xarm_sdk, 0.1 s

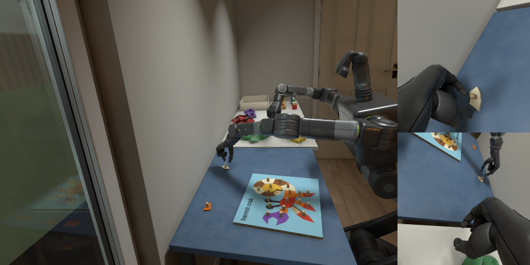R 420 -422 153, 0 0 -100, 46 89 1, 12, tips 15 28 124, 15 66 126, 6 43 74, -10 40 66, -22 40 59. L 691 -33 60, -1 0 -100, -84 54 0, 12, tips 15 -27 124, 15 -66 126, 6 -44 74, -10 -40 66, -21 -39 60. Base. Camera 441 1207 639, 29 -91 -30, -96 -27 -11
right.set_servo_cartesian([419.5, -421.9, 153.4, 179.7, 0.1, 152.8])
right.set_gripper_position(102)
right.move_thumb(14.9, 28.0, 124.3)
right.move_index(14.8, 66.0, 125.9)
right.move_middle(6.3, 43.0, 73.7)
right.move_ring(-9.8, 40.3, 65.8)
right.move_little(-21.7, 39.6, 59.3)
left.set_servo_cartesian([691.1, -33.3, 59.6, 179.8, -0.2, -122.4])
left.set_gripper_position(108)
left.move_thumb(14.9, -27.5, 124.1)
left.move_index(15.1, -65.6, 125.8)
left.move_middle(6.4, -43.8, 74.4)
left.move_ring(-9.9, -40.0, 65.8)
left.move_little(-21.5, -38.8, 59.6)
base.move(0.0, 0.0, 0.0)

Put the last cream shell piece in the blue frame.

right.set_servo_cartesian([419.3, -421.8, 153.3, 179.8, 0.1, 152.8])
right.set_gripper_position(104)
right.move_thumb(14.9, 27.2, 124.3)
right.move_index(14.6, 66.3, 125.4)
right.move_middle(6.2, 43.1, 73.7)
right.move_ring(-9.9, 40.4, 65.9)
right.move_little(-21.4, 39.5, 58.9)
left.set_servo_cartesian([702.3, -42.5, 53.2, 180.2, 0.0, -120.3])
left.set_gripper_position(107)
left.move_thumb(14.9, -27.8, 124.1)
left.move_index(14.9, -65.4, 125.7)
left.move_middle(6.2, -44.0, 73.9)
left.move_ring(-9.9, -40.0, 65.9)
left.move_little(-21.3, -38.8, 59.7)
base.move(0.0, 0.2, 0.0)
